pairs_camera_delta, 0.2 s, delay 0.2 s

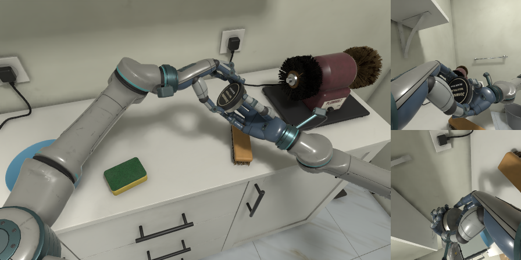R 103 -78 609, -72 -52 -47, -43 -20 88, 35, tips 13 13 124, 22 86 123, 5 40 110, -16 84 121, -29 102 98. L 79 -84 595, 73 52 44, -55 83 -8, 68, tips 15 -5 123, 21 -88 123, 4 -88 123, -12 -83 120, -28 -83 106. Camera 610, 5 -66 -75

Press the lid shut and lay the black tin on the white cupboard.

R: position x=-3 y=-2 z=-3 rotation rx=+0.1 ry=-0.3 rz=+0.1 grip=-15 thumb thumb_x=-2 thumb_y=+30 thumb_z=-7 index index_x=-1 index_y=-8 index_z=+0 middle middle_x=+0 middle_y=+0 middle_z=+0 ring ring_x=+3 ring_y=-18 ring_z=-2 little little_x=+1 little_y=+0 little_z=+0 | L: position x=+9 y=+7 z=+5 rotation rx=-0.1 ry=+0.2 rz=+0.3 grip=-15 thumb thumb_x=+1 thumb_y=-35 thumb_z=-7 index index_x=-1 index_y=+22 index_z=+0 middle middle_x=+1 middle_y=+14 middle_z=-2 ring ring_x=+1 ring_y=+5 ring_z=+0 little little_x=+0 little_y=+0 little_z=+0
